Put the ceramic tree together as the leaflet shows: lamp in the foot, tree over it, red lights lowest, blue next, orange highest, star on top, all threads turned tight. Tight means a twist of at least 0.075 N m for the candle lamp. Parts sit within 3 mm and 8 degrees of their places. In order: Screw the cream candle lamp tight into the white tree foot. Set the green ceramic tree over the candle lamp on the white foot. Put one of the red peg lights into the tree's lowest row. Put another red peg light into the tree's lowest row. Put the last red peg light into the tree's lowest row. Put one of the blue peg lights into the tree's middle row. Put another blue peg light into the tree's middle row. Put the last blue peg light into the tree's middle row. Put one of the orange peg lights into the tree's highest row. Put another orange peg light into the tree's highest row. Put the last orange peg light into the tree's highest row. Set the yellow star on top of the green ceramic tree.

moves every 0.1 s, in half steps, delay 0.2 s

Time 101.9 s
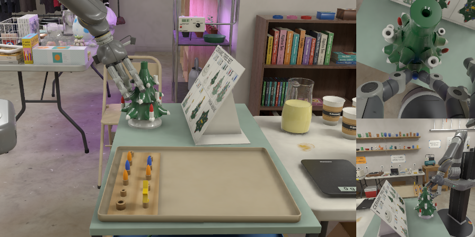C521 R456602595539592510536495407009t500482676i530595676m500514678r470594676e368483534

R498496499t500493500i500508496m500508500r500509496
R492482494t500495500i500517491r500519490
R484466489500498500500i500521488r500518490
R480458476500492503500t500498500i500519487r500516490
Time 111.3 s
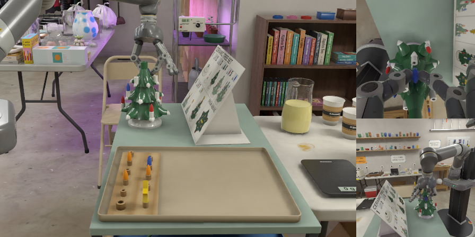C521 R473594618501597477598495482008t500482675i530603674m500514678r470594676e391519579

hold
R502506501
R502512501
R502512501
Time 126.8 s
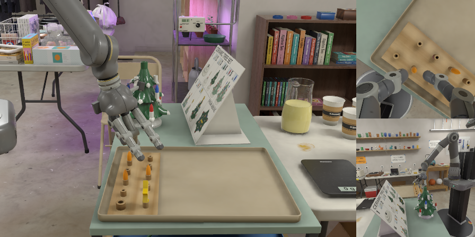C521 R466618509523597511559495419026t500474676i530625657m500524678r470622659e382482521

hold
R499512502
R499526502
R500536500
R500538500
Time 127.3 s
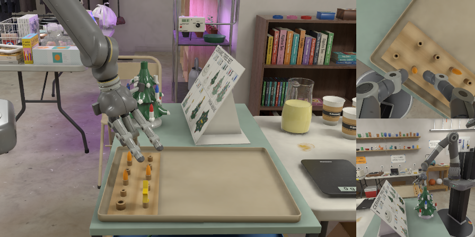C521 R466620510523597511559495419026t500474676i530625657m500524678r470622659e383483522

R498532499
R498524499
R499514502
hold
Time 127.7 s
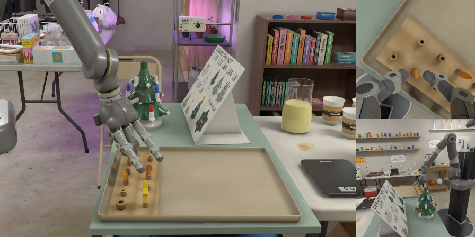C521 R466627510523597511559495419026t500474676i530625657m500524678r470622659e390485524

hold
hold
hold
hold
hold
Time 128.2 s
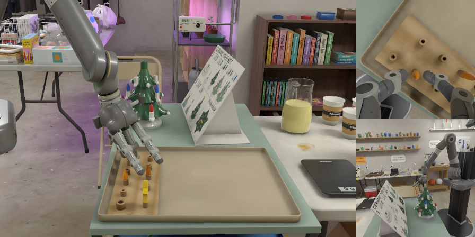C521 R466629510523597511559495419026t500474676i530625657m500524678r470622659e392486525

R502498501
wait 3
Rt500505500m500494500r500503498
hold
Rt500505500
Rt500505500m500494500
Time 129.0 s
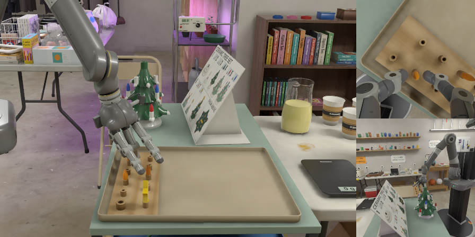C521 R466629510523597511559495419025t500475676i530625657m500523678r470623659e391486525

Rt500505500m500494500
Rt500505500m500494500
Rt500505500m500497500
Rt500502499i500499501m500495498r500499501
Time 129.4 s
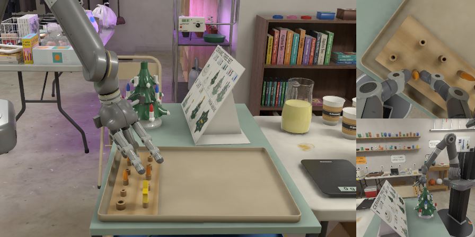C521 R466629510523597511559495419012t500481676i530625657m500516679r470624657e391486525

Rt500504498i500495505m500490496r500495505
Rt500506497i500493506m500486494r500493506
R500490500i500493506r500493506
R500472500t500508497i500492506m500487494r500492506
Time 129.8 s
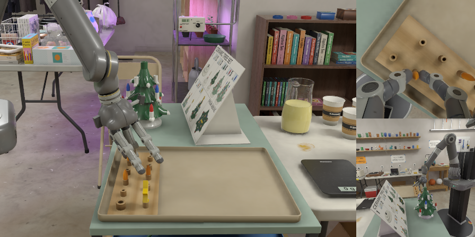C521 R466629510523597511559495419009t500482676i530624658m500515679r470624658e391486525

R503456510500502500500i500492506m500487495r500492506
R509448529500506500500i500492506r500492506
R518448551500510500500i500492505r500492505
R527450573500514500500i500492505r500492505
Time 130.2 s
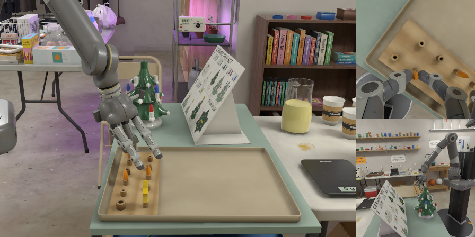C521 R466625510523597511559495419008t500483676i530615665m500514678r470616664e386484523

R531452588500516500500
R532456593499518502500i500494503r500493504e483506549
R531458595499518502500e487512560
R531458595500518500500i500495502r500495503e489516561
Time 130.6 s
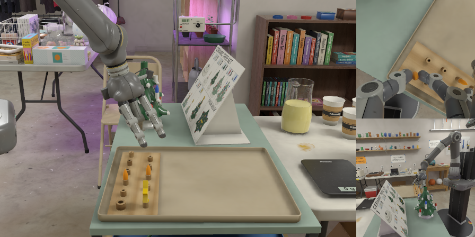C521 R472612526525597509550495414008t500483676i530605671m500514678r470605671e378482526

R531458595501518498500i500495502r500496502
R530458597501518498500i500495502
R528458596500518500500
R525460596500518500500
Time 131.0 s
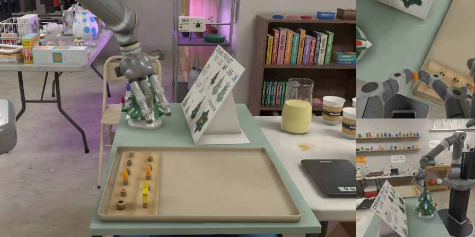C521 R479602547525597504537495407008t500483676i530599674m500514678r470600675e376486540

R524460598502518501500i500498501r500499500
R522458598502518501500
R515458596500518500500
R505458597501518498500r500498501
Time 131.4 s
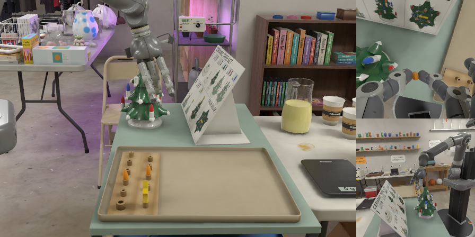C521 R484593569525597500523495403008t500483676i530596676m500514678r470597676e375492555

R494464589501516498500
R482472575500512500500
R476484559500510500500
R480498542500506500500
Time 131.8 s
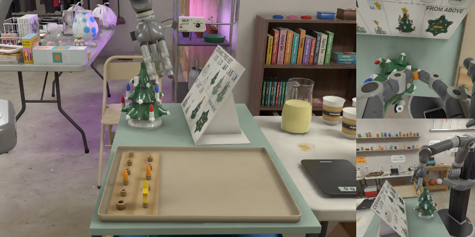C521 R485584590526597497509494401008t500483676i530595676m500514678r470595676e374500566

R488504524502504501500
hold
hold
hold
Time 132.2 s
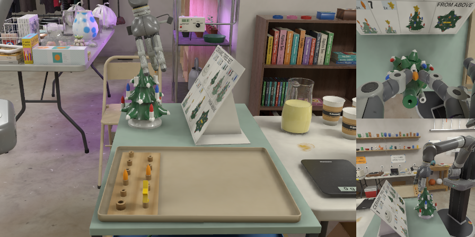C521 R481582600525597495503494400008t500483676i530595676m500514678r470595677e371503570

R500500500
hold
R502506501
R503512500
R503512500
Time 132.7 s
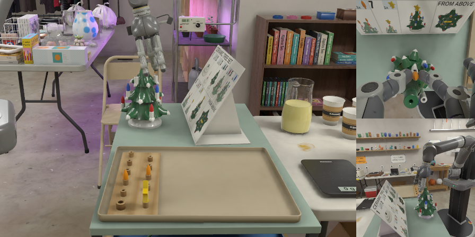C521 R481582600525597495503495400008t500483676i530595676m500514678r470595677e371503570

R501510498
R501512498
R500512500
R500512500
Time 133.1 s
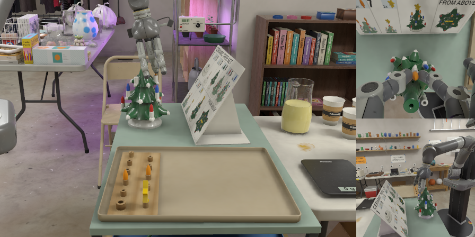C521 R481585600525597495503495400008t500483676i530595676m500514678r470595677e372503571

R498512499
hold
hold
Rt500506498m500490496
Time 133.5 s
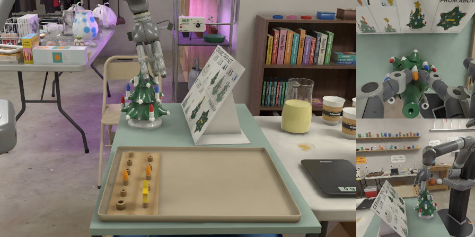C521 R481588600525597496503495400008t500483676i530595676m500514678r470595677e372504571

R500500500t500502499m500497499
Rt500499500m500501500
Rt500498500m500502500
R500498500t500496500m500503500
R500496500t500495500m500504500
R500480500t500492500i500514492m500508500r500515492
R501464498t500495500i500520489r500520488
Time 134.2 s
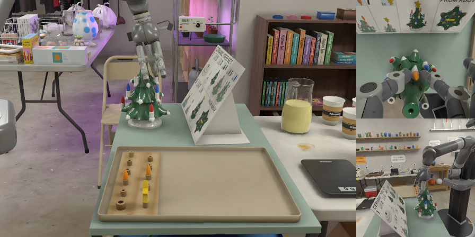C521 R481587600525597496503495400013t500480676i530595676m500517679r470595677e372504571

R500452486500498500500i500522487r500521487
R500452468500494500500i500517488m500501499r500516489
R501476440500488500500i500511491r500512491
R500508412500484500500i500507494r500507494e491464454
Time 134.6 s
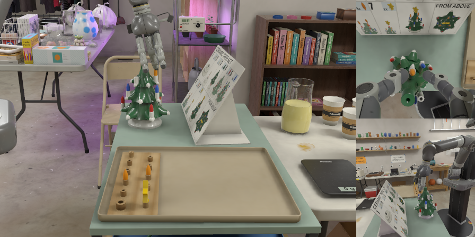C521 R481581598525597496503494400025t500475676i530612667m500524679r470612667e371502569

R501528401500484500500i500504496
R498536401500484500500i500503498r500502498
R498538401500482500500r500504496
R500536402500482500500
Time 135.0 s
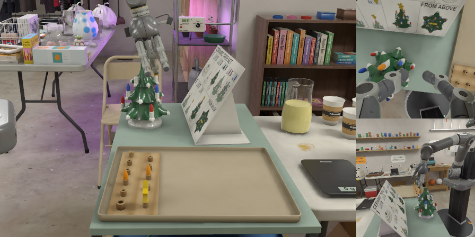C521 R481581579526597499516495401025t500475676i530623658m500523678r470621660e370494558

R500536402500484500500
R500538402500484500500
R500536402498484499500
R498536401498484499500
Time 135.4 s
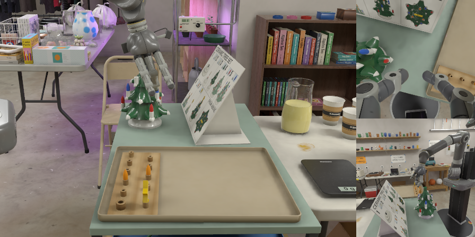C521 R482589560525597503528495404025t500475676i530625657m500523678r470622660e372487545

R497536403500484500500
R500536402500484500500
R500538402500482500500
R499536404500482500500
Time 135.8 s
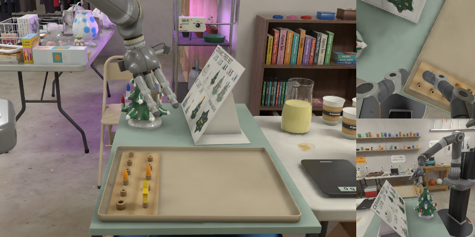C521 R482597538525597506540495409025t500475676i530625657m500523678r470622660e377484534

R500536402500484500500
R500538402500484500500
R501536405498484499500
R499534407498484499500
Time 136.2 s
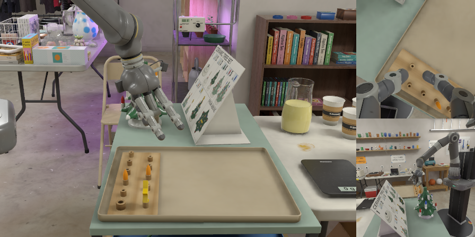C521 R482607514524597510554496416025t500475676i530625657m500523678r470622660e385484527

R500532420500486500500
R500532434500488500500
R501528454498492499500
R498522472498496499500
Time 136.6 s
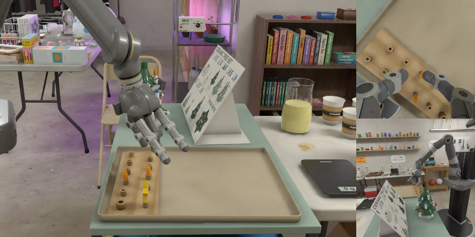C521 R482614494522597513564496423025t500475676i530625657m500523678r470622660e396487522

R499512487
R500504497500500500500
R500500500
hold
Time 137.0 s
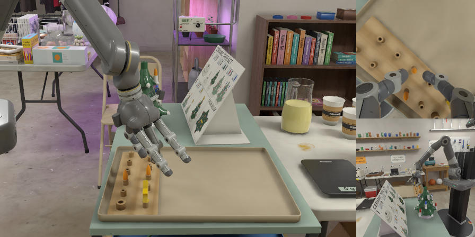C521 R482619489522597513566495425025t500475676i530625657m500523678r470622660e401489520

R500502500
R498512499e510506507
R497526498
R497534500
R498538499
R500532500
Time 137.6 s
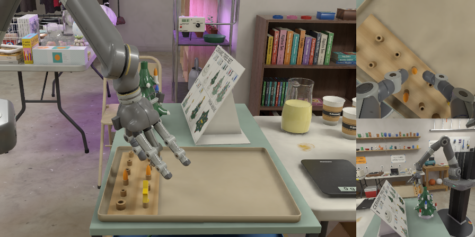C521 R482621489522597513566495425025t500475676i530625657m500523678r470622660e404490521

R500524500
R500512500
hold
hold
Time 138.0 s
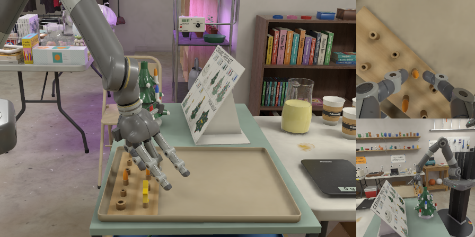C521 R482629489522597513566495425025t500475676i530625657m500523678r470622660e408493520

Rt500504500m500497500r500503497
Rt500505500m500496500
hold
Rt500505500m500496500
Rt500505500m500496500
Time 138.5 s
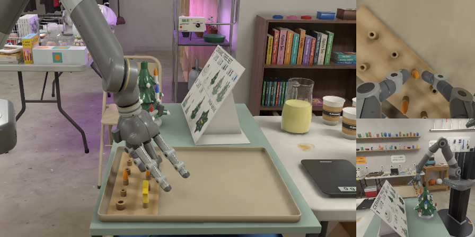C521 R482629489522597513566495425021t500477676i530625657m500521678r470621660e409493520

Rt500505500m500496500
Rt500505500m500496500
Rt500502500m500499500
Rt500502499i500499501m500496499r500503497
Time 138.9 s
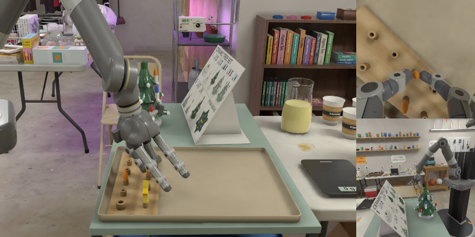C521 R482629489522597513566495425011t500482676i530625657m500517678r470621661e409493520

Rt500504498i500496503m500492497r500500499
R500498500t500507497i500491507m500488495r500496503
R500484500i500492507r500494505
R498466503t500507497i500492506m500489496r500494504
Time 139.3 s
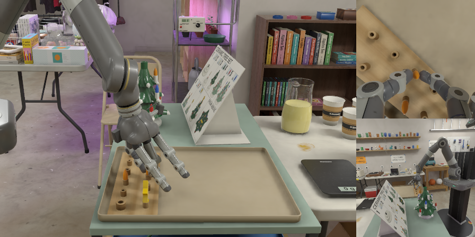C521 R482629489522597513566495425009t500483676i530622659m500516678r470618663e409493520

R496452517500496500500i500492506r500496503
R492446536500492500500i500492506r500497502
R489446558500488500500i500497502r500495503
R482450578500482500500r500497502
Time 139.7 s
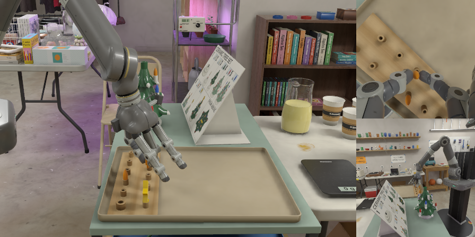C521 R481621491522597514567495426008t500484675i530609670m500515677r470611668e403490520

R478454587500480500500r500497502
R477456592500480503500i500499501r500496502
R479458593500480503500i500497502r500498501
R481460594502480501500
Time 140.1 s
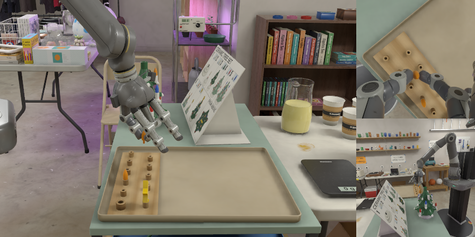C521 R477611506521596516575494434008t500484675i530608670m500515677r470607671e388484520

R479458593502478501500i500499500r500497501
R479456593502478501500
R481458594502480501500i500499500r500496502
R481458594502480501500i500496502r500495502
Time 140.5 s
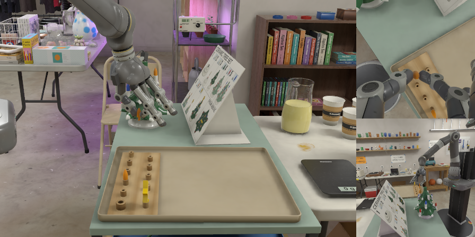C521 R472600530518597519586495449008t500484675i530605672m500515677r470603673e377480516

R482458592500480500500i500494503r500495502
R483456593500478500500
R482456595502478501500i500495502r500497501
R482458595502480501500i500496502
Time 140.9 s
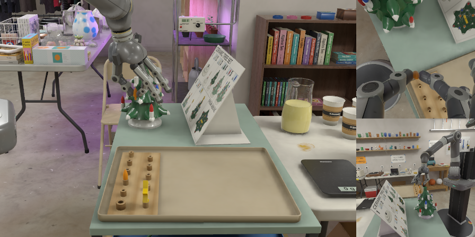C521 R467591551514597522593494463008t500484675i530601673m500515677r470597675e372479514

R485458595502480501500i500496502
R488458594502480501500
R491458594502480501500
R492458595502480501500e509508543
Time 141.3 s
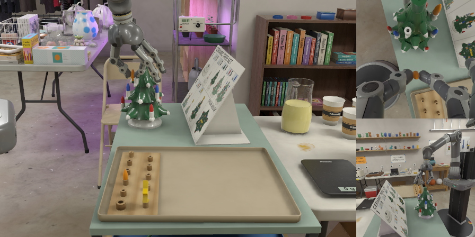C521 R463581572510596524597495478008t500484675i530597676m500515677r470595676e371480517

R499458595501480498500
R508462596501480498500
R522482591502480501500
R529506584502482501500
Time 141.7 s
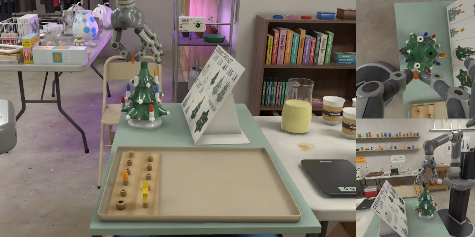C521 R462571593507596525600495493008t500484675i530596676m500515677r470595676e374481526

R524534560502488501500
R513554531503494500500
R506552509
R502538501501500498500
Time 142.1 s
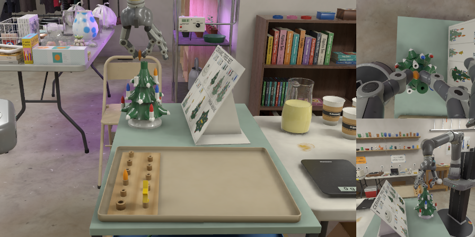C521 R467575609503597526600496505008t500484675i530596676m500515677r470595676e381487540

R500520500
hold
hold
hold
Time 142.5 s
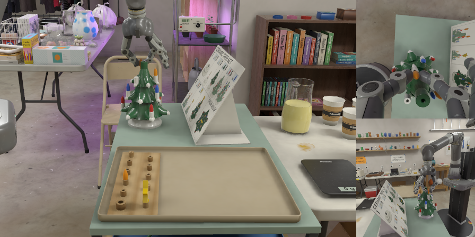C521 R467582610503596526600495506008t500484675i530596676m500515677r470595676e383489543

R501500498
hold
hold
R500500497
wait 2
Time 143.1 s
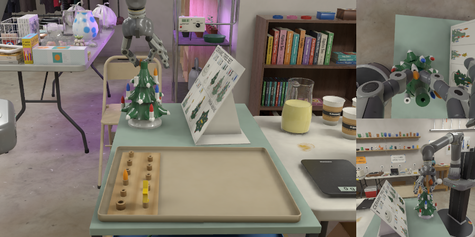C521 R467582610503596526600495505008t500484675i530596676m500515677r470595676e383489543

hold
R500508500
R499514502
R499514502
R500512500
